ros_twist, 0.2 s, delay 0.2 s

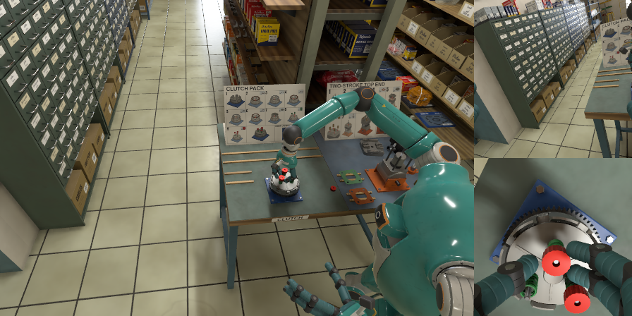R 527 -167 107, 2 -1 -100, 91 -41 2, 24, tips 0 -22 145, 12 20 146, -12 20 146. L 360 334 338, 81 -58 -7, -56 -75 -36, 126, tips 0 75 145, 12 -74 147, -12 -74 147. Base. Camera 445 679 1011, 23 -68 -70, -93 -36 4

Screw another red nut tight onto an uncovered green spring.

right_twist: {linear: {x: 0.001, y: -0.004, z: 0.000}, angular: {x: -0.03, y: 0.05, z: 2.04}}
right_gripper: {position: 0.024}
right_thumb: {thumb_x: 0.000, thumb_y: 0.000, thumb_z: 0.000}
right_index: {index_x: 0.000, index_y: 0.000, index_z: 0.000}
right_middle: {middle_x: 0.000, middle_y: 0.000, middle_z: 0.000}
left_twist: {linear: {x: 0.000, y: 0.000, z: 0.000}, angular: {x: 0.00, y: 0.00, z: 0.00}}
left_gripper: {position: 0.126}
left_thumb: {thumb_x: 0.000, thumb_y: 0.000, thumb_z: 0.000}
left_index: {index_x: 0.000, index_y: 0.000, index_z: 0.000}
left_middle: {middle_x: 0.000, middle_y: 0.000, middle_z: 0.000}
cmd_vel: {linear: {x: 0.000, y: 0.000}, angular: {z: 0.00}}
